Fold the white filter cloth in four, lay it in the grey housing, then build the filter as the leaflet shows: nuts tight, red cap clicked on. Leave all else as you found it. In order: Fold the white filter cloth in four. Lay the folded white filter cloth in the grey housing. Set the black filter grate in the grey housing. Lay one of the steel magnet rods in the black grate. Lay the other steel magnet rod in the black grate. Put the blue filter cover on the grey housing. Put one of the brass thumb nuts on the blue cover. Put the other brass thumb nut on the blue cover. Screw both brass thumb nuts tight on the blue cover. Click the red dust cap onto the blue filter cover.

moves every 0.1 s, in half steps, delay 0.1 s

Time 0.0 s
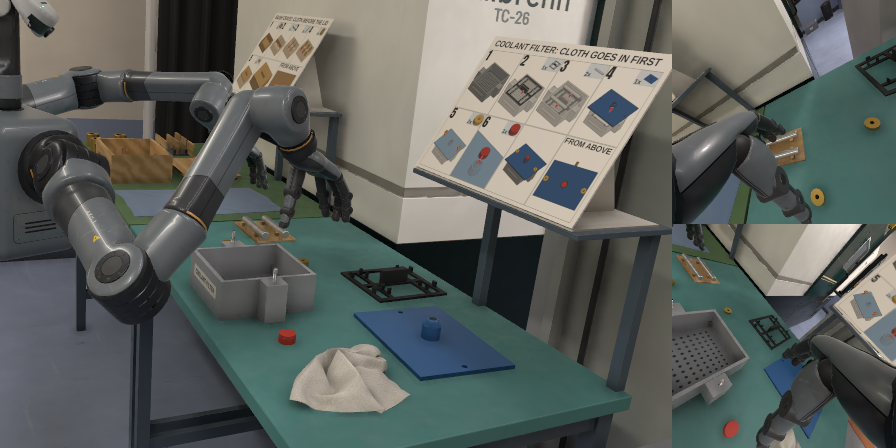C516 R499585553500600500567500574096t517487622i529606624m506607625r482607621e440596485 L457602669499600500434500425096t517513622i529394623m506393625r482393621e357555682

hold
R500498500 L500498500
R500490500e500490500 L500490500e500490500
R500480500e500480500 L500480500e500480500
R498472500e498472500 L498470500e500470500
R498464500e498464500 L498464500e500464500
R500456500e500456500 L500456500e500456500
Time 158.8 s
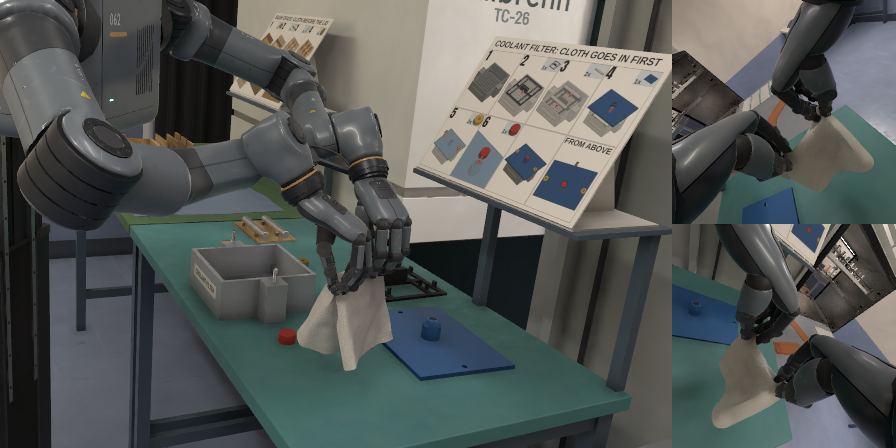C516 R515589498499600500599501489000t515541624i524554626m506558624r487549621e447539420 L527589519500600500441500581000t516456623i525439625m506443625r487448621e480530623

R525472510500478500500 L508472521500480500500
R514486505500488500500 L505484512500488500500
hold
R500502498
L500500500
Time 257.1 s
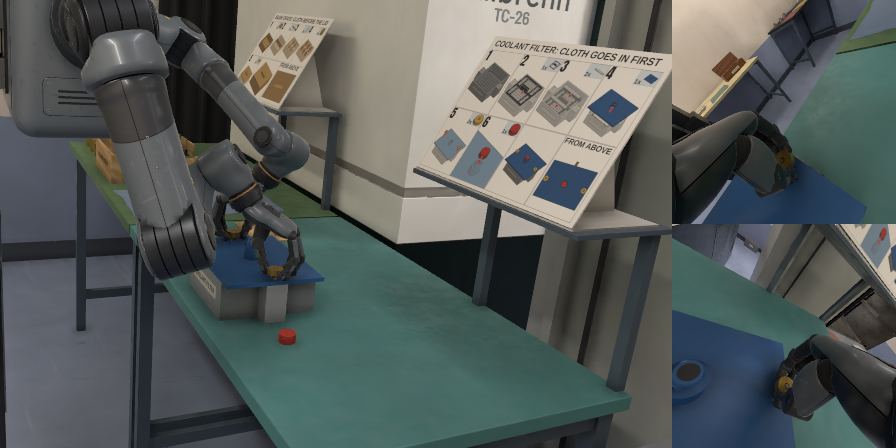C516 R485616569499600500600501497020t516529623i525563624m506567625r486560621e457577479 L458617621500600500600500499020t518471623i525435625m506435624r486440621e419521652

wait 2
R502498496500494500500t502516496i499492498m500493498 L500498494500498500500t501483495i499510497m500505498
R502498494500492500500t499500500i500499500m500499500 L499498492500494500500t500501500i500501500m500501500
R500498494500490500500t500499500i500501500m500501500r500501500 L499498492500494500500i500499500m500499500r500499500
R500498496500490500500t500499500i500501500m500502500r500502500 L500498494498494500500t500501500i500499500m500498500r500498500
R500500496500492500500t500499499i500502499m500503499r500503500 L500498494498494500500t500501500i500498500m500498500r500497500
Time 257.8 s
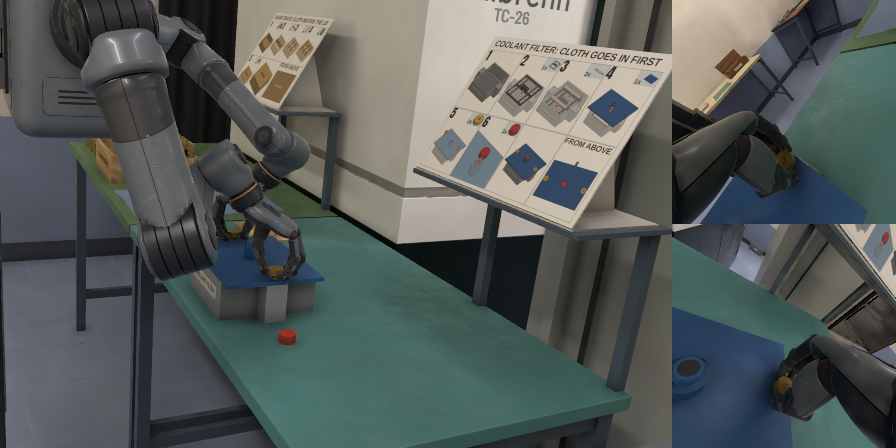C516 R485616569500600500600500502024t517526624i525565625m506568625r486561621e458576478 L458617621500600500600500503024t518474623i525433625m506434625r486440621e419521652

R500500498500484500500t499499500i500502500m500503500r500504500 L500500496500486500500t500502500i500498500m500497500r500496500
R498500498500450500500t499493499i501508500m500507500r499510500 L500500498500452500500t499508500i501493500m500493500r499488500
R498500498500414500500t499492500i501509500m500504500r499510500e558448425 L500500500500416500500i501493499m500494500
R498500500500396502500t500495500i501505500m500502500r499508500 L500500502500398500500t499504500i500496499r499492500
R498500500500394502500t500499500 L500500502498394500500e438492527
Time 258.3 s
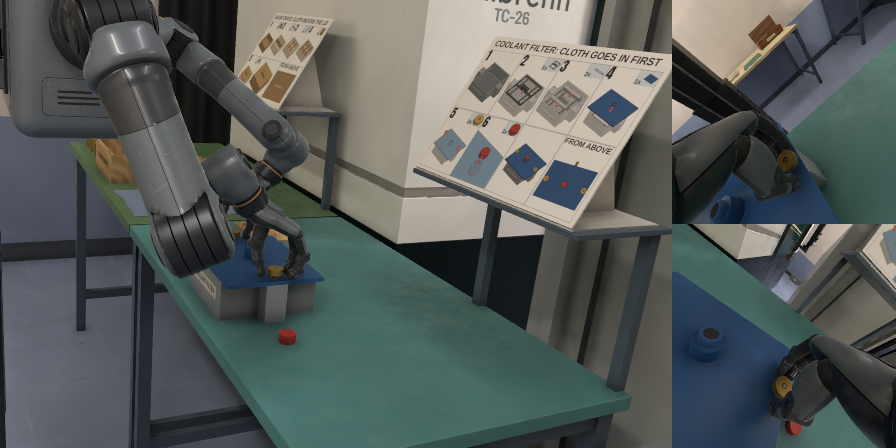C516 R486616568500600500584500554040t516518623i526574624m506575625r485573621e468567464 L458617620500600501584500554039t517481623i526425624m506426625r485427621e412522655

R496500500500394502500 L498500502498394500500i500501500
R496500498500392502500 L498498502500394500500r500499500e426480526
R498498498500392502500 L498498502500394498500
R500498498500396502500e594378522 L500500500498398498500
R504498498502412504500 L500500500498412498500
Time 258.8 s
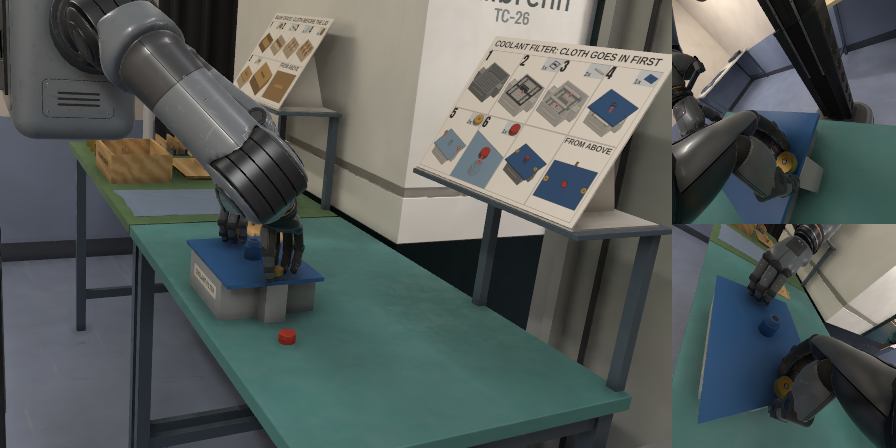C516 R485616568501600499501501600039t516519623i526574624m506574625r485574621e490540459 L458616620500600501502499600038t517481623i526426624m506426625r485426621e393518661

R506496498502426504500 L500500500498424498500
R504498498500432502500 L500500500500432498500e460472505
R504498498500440500500e539434559 L498500500500440500500
R502498500500448502500 L500500500500448500500
R500498500498452502500 L500500500500452498500
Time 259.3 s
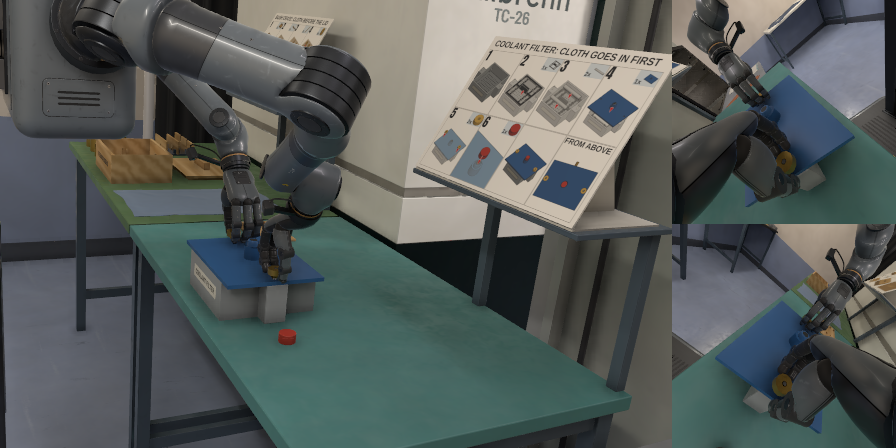C516 R486616568501600500448500585039t516519623i526574624m506574625r485574621e502522471 L458617620499600501448499585038t517481623i526426624m506426625r485426621e384512662

R498498500498452502500 L498500498500454498500
R498498500500452502500 L498500498498454498500e449528494
R498498500500450500500 L498500496498452498500
R498500500500448500500 L496500500500448498500
R498500500498448500500 L498500500502446498500
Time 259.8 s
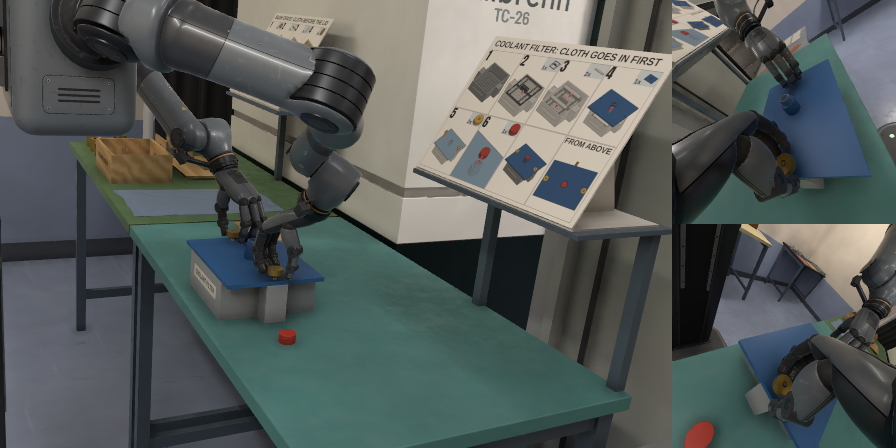C516 R485616568500600500413500549039t516519623i526574624m506574625r485574621e504523482 L458616620499600499414500550038t517481623i526426624m506426625r485426621e370519661

R502500500498440500500 L500502502502440500500
R502500502500424500500 L502502500500424500500
R502500502500410500500e501508580 L500500502502408498500e446596452
R502498502498400500500 L498500504502398498500
R502498500498396498500 L500500504502394498500
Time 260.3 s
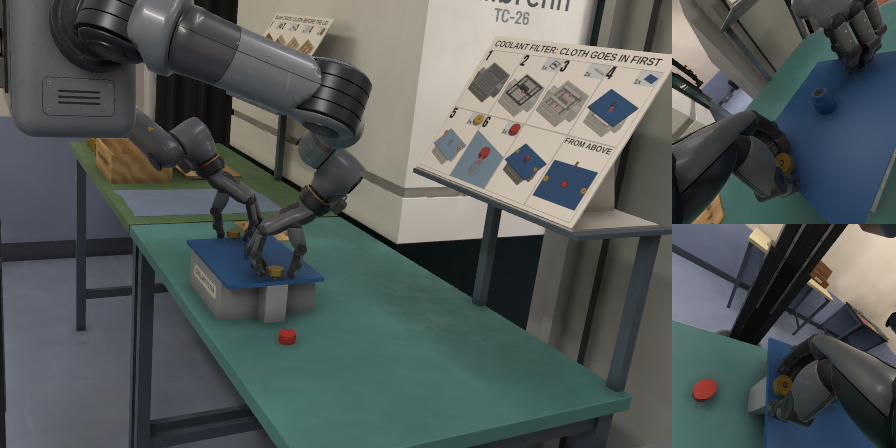C516 R485616568499600501403499477039t516519623i526574624m506574625r485574621e504527500 L458617620500600499402499479038t517481623i526426624m506426625r485426621e356541650

R500500500498396498500e486494579 L500500504502394500500e508612425
R502502500498396498500 L498500500502394502500
R502500500500394498500 L500500498502394502500e549602416
R502500500500408498500 L498500498502406502500
R502500500498446498500 L498500498502446502500
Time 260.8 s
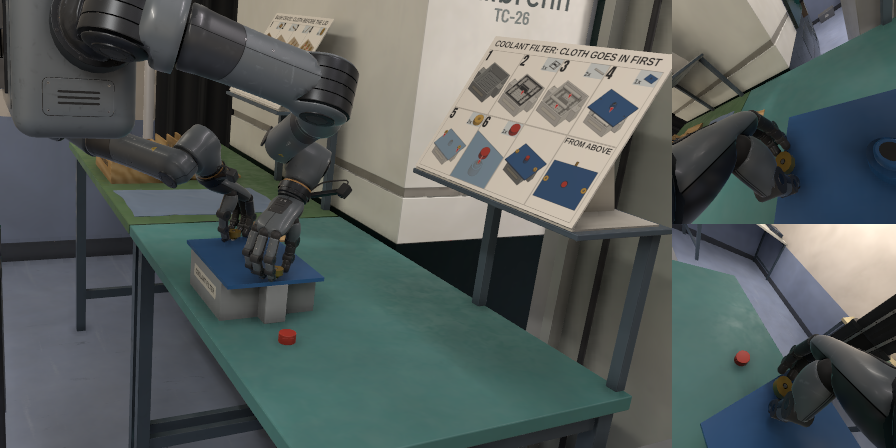C516 R485616568499600500461500408039t516519623i526574624m506574625r485574621e500525516 L458616620501600499461500408038t517481623i526426624m506426625r485426621e363568629

L500500498
R498500500 L500500500
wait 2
Rm500499500r500499500 Lt500499500m500501500r500501500
Rt500505501i500496501m500495500r500495500 Lt500495500i500504500m500505500r500505500
Rm500495500
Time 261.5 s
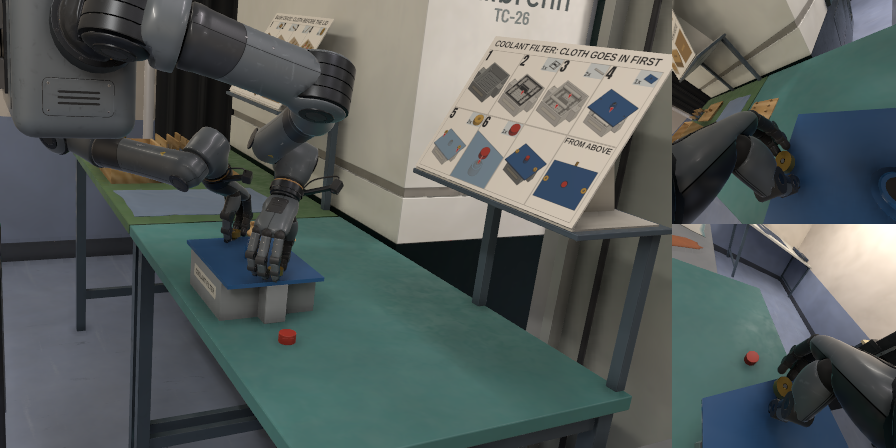C516 R485616568500600499469499405039t516519623i526574624m506574625r485574621e500525517 L458616620500600500468500405038t517481623i526426624m506426625r485426621e365570627

Ri500495500m500495500r500495500 Lt500496500m500505500r500505500
Rt500505500i499493500m500495500r500495500 Lt500496500i500504500m500505500r500505500
Rt500506500i499493500m500495500r500495500 Lm500505500r500505500
Ri499494500m500495500r500495500 Lt500496500i500504500m500505500r500505500
Rt501503499i500497499m500499499r501494500 Lt500501500i500504500m500500499r500505500
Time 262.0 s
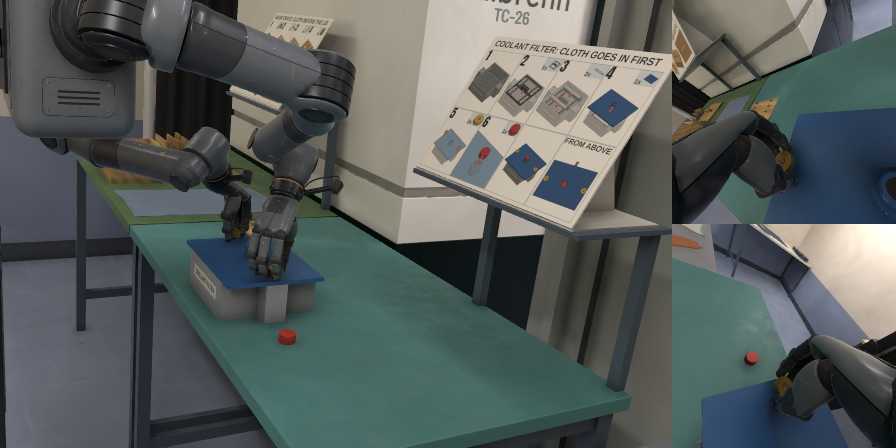C516 R485616568500600499469499405025t516525624i525566625m506567625r486566621e500525517 L458616620500600500467500405026t517475624i525432624m506433625r486434621e365570627

Rt502516495i499491497m500495498r500495500 Lt500499500i500499500m500502499
Rt503529489i499484494m500492496 Lt501485496i500506498m500505498
Rt503530489i499484494m500491496 Lt502474491i499512496m500509497
Rt503525492i499486495m500491497 Lt502479494i499510498m500507498
Rt503527490i499484494m500490496 Lt503478493i499511497m500508497
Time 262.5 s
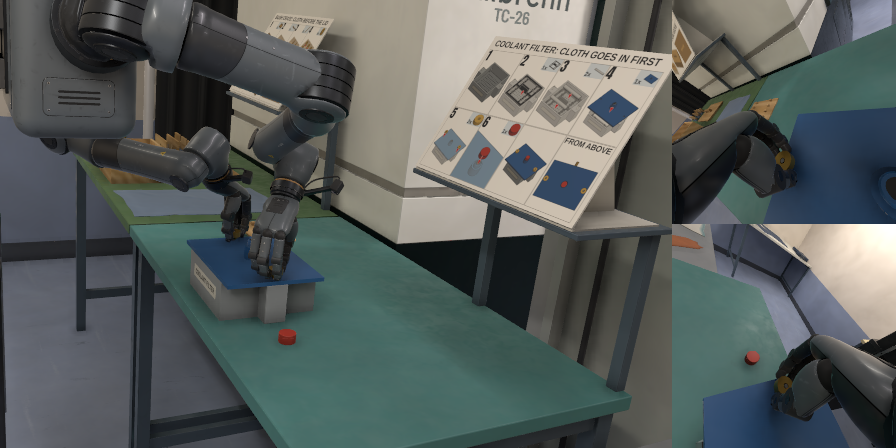C516 R486616568500600499468499405021t517528623i525563625m506566624r486560621e500525518 L458617620500600500467500405022t516472623i525434624m506434624r486439621e365570627

R498500498502532500500t504531488i499483494m500489496e505498490 L500498502500530500500t503477493i499512497m500509497
R498500498502576500500t504533487i499482493 L500500502500574500500t503478493i499511497
R496500500500600500500m500488496 L500498502500600500500t504475491i499512496m500509497e449406586
R496500502500606500500 L500498500500608500500t504471489i499513495m500509496
R496500502502606500500e514504427 L502500500500610498500t504468487i499515494m500510496
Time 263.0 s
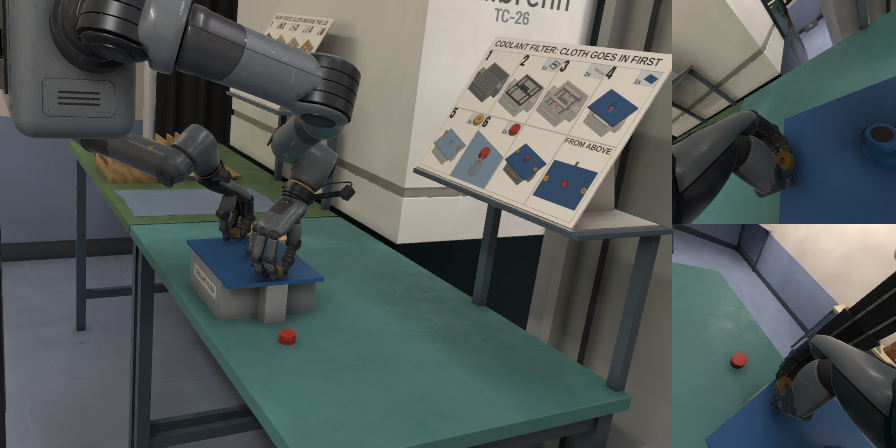C516 R486616568500600499423500436019t517529623i525562624m506567625r486559621e502527508 L458617620499600501423500436021t517472623i525435624m506435624r486439621e356553642

R496500504502606500500 L502498500498608498500i499516495m500511496
R498500504502602502500e509494417 L504498500498602500500i499515495
R500500506504596502500 L504500498498596500500
R500500506502584500500 L504498498498586498500
R502498506502566500500 L504498500498568498500
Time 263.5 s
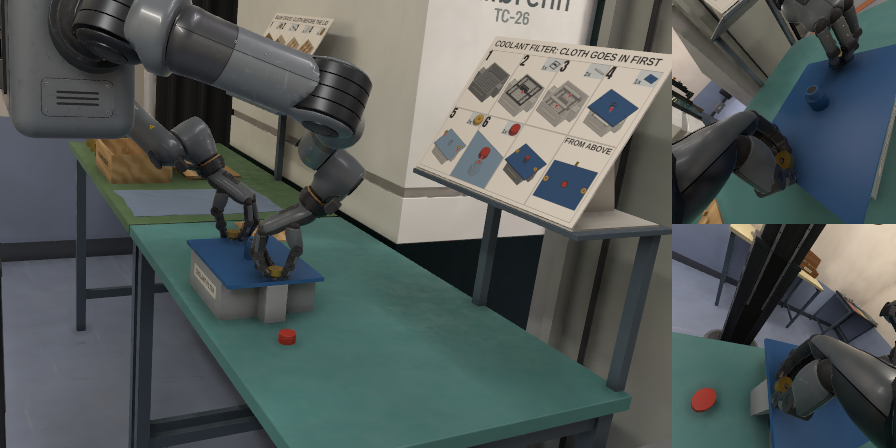C516 R485616567499600499403500525019t517529623i525562624m506567625r486559621e504525487 L457617620499600501403499525020t516472623i525435624m506435624r486439621e363526658

R502500506502554500500e499486460 L506498498498554500500
R502500506502548498500 L506498498498550500500
R504500506502546498500 L506500498498548500500e574438516
R506500505502546498500 L504500500500546500500
R506500505502546498500 L504498498500546502500e552476504
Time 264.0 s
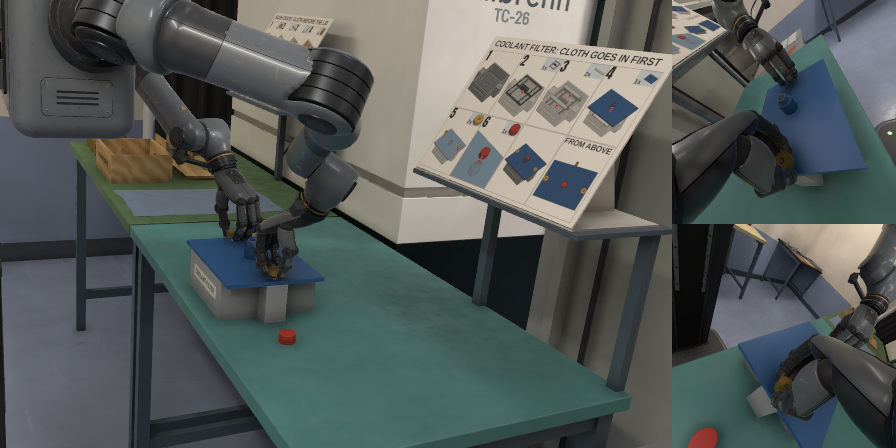C516 R485616568499600499424500564019t517529623i525562624m506566625r486559621e504522479 L457617620500600500423500564020t517472623i525435624m506435624r486439621e376513662

R506500505502546498500 L506498498500548502500e530510500
R506500505502546498500 L506498496498548500500
R506500504502546498500 L504498496498548500500e518526499
R504500504502554498500e467560440 L506498496498556502500
R504498504502562498500 L505498494500566502500
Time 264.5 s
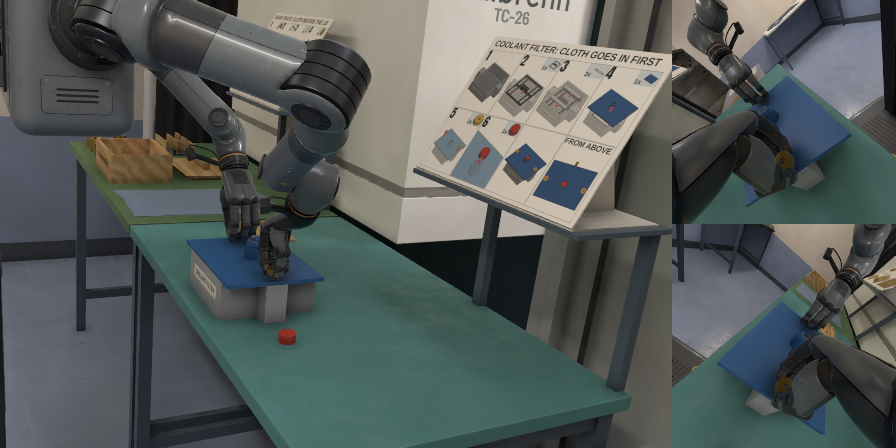C516 R484616568499600499462501593019t517528623i525562624m506566625r486559621e500526467 L457617621500600501462500592020t517472623i525435624m506435625r486439621e385515662

R504500504502570498500 L505498494500572500500
R504500504502584498500 L504498494500586500500
R504498504502600498500 L504498494500600500500e577524484
R506498502500606496500 L504498494500608502500
R506498502500608496500 L504498494500610502500
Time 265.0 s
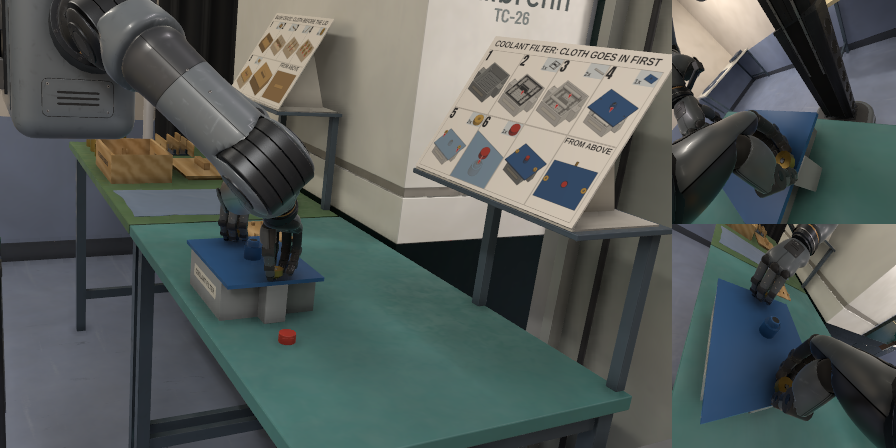C516 R484616568498600499529501596019t516529623i525562624m506566625r486559621e484547457 L458617621501600500529499596020t517472623i525435624m506435625r486439621e397520660

R506498500502608498500t503532487m500487495 L501498492500608502500e572508474
R506498498502608498500 L501498492502608502500e568502472
R506498498500606498500 L501498492502608502500e558500473
R504496496498598498500 L501498492500602500500e544498478
R502496496498562498500 L500498494500564500500
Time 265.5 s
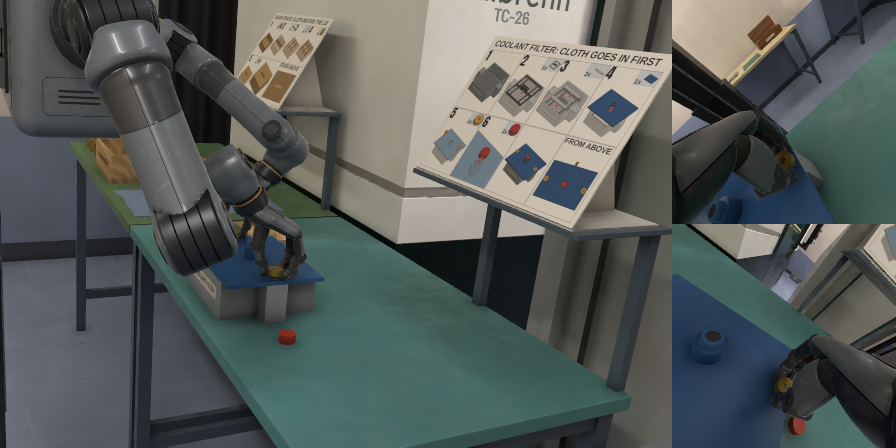C516 R485616569499600501596501526019t516528623i525562624m506566625r486559621e463572471 L458617621500600500596500527020t518472623i525435624m506435625r486439621e415523653

R500496494498522498500 L500498494502524500500
R500496494
Lt501476491i499513496m500509497
R500498496500500500500
L500498494500500500500
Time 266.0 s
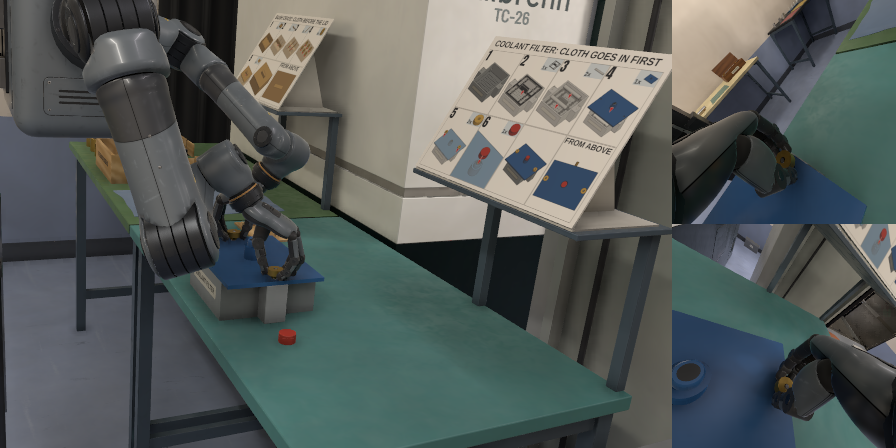C516 R485616569500600500600500498019t516529623i525562624m506567625r486559621e458576479 L458617621500600500600500499020t518471623i525434624m506435625r486439621e418522652

hold
hold
R500498494500494500500t503527489i499486495m500488495 L500498494500498500500t501479493i499511497m500507497
R500496494500490500500t501512497i500494498m500495498 L500498494500494500500t500491498i500505499m500503499
R500496494498490500500t500499500i500501500m500501500 L500498494500494500500t500501500i500499500m500500501
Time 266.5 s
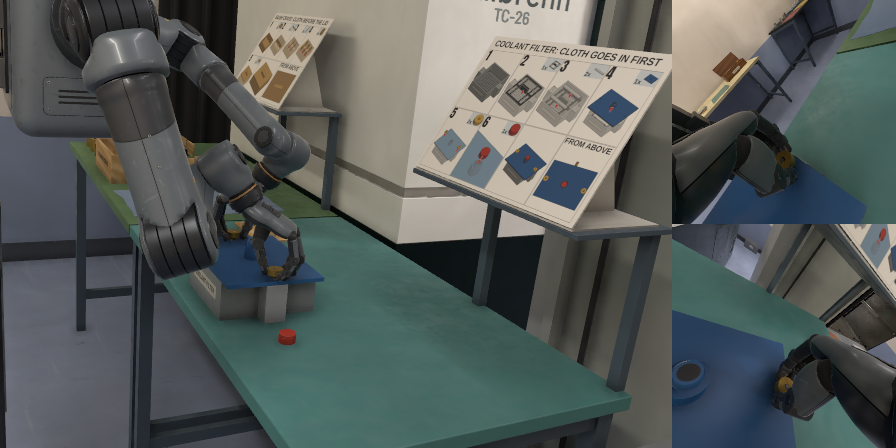C516 R485616569500600500600500500020t516528623i525563624m506567625r486559621e458576478 L458617621500600500600500501021t518472623i525434624m506434625r486439621e418523652

R500496494498490500500m500501500r500501500 L500498494500494500500t500501500m500499500r500499500
R500498494500490500500t499499500i500501500m500502500r500503500 L500498494500492500500t500501500i500499500m500499500r500497500
R500500496500484502500t499499500i500501500m500502500r500504500 L500500496500486498500t500502500i500498500m500498500r500496500
R498502498500450502500t499497500i500503500m500505500r499506500 L500500498500452498500t500504500i500496500m500495500r499494500
R498502498498414500500t500493500i501509500m500507500r499510500e558448425 L500500498500416500500t500507500i501492500m500493500r499490500
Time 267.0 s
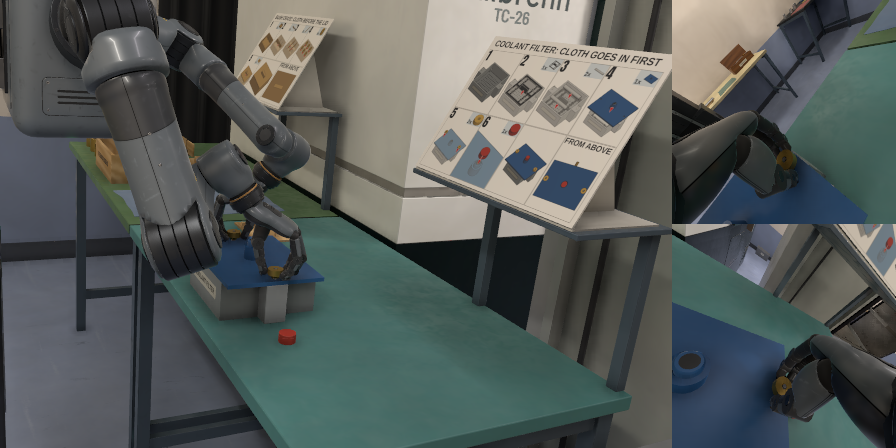C516 R486616568500600500598500518028t516524624i525566625m506570625r486564621e461573473 L458617620501600500598499520028t518476623i526430625m506431625r486435621e416523653

R496500498498394500500t501493500m500504500r499510500 L500500500500398500500t499505500i501494500
R496500500500390502500t501496500i500505500 L498500502498394500500i500499500e438490527
R494500500500390504500t501500500 L498500502498394500500r500498500
R496500500500392504500e582398469 L498500502498394500500
R498500498500392502500r500501500 L498500502498394500500
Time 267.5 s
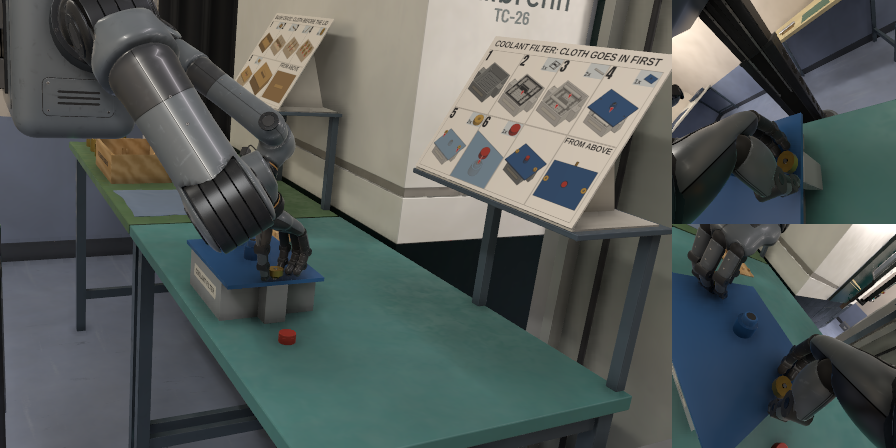C516 R485616568500600499540501592039t517519624i526574625m506574625r485574621e481552458 L458617620500600501539499592038t517480623i526426625m506426625r485426621e400521659

R500498498502394502500 L500498502498398498500e421472518
R502498496502410504500 L500498500498412498500
R504498496500426504500 L500500500498426500500
R504498496500434502500 L500500500500432500500
R504498498500440502500 L498502500500440498500
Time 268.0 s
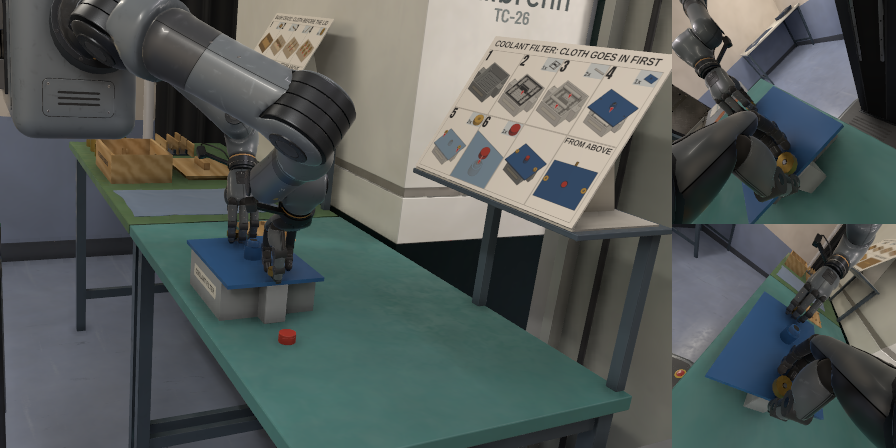C516 R485616568501600500462501593039t517519624i526574625m506574625r485574621e500525468 L458617620499600500462499593038t517481623i526426625m506426625r485426621e384515662

R502498498500446502500 L498500500500446498500
R500498500500448502500 L498500500500448500500
R498498500500450502500e502516526 L500500498500450500500
R498498500500448502500 L500500496500450498500e451522494
R500498498500446500500 L498500496500448498500
